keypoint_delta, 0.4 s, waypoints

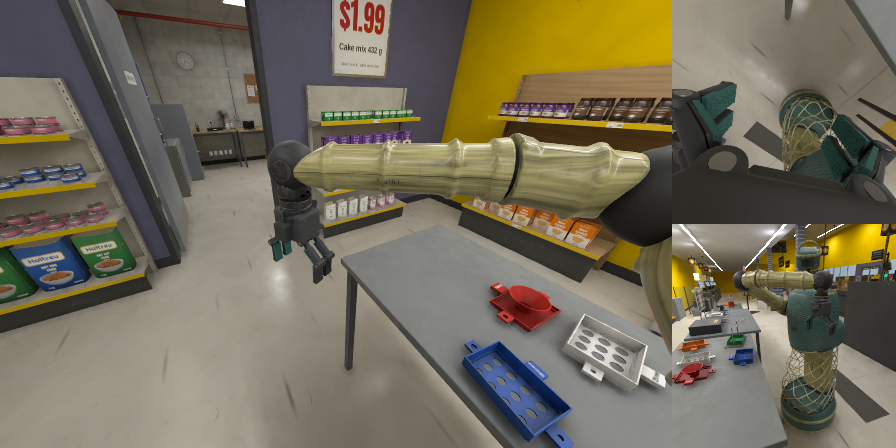R -79 336 405, 0 100 0, 81 0 -59, 112. Base. Head 36 29. Camera 591, 0 49 87, 100 0 0

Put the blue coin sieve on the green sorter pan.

R500500499500499501500499501 B509499375
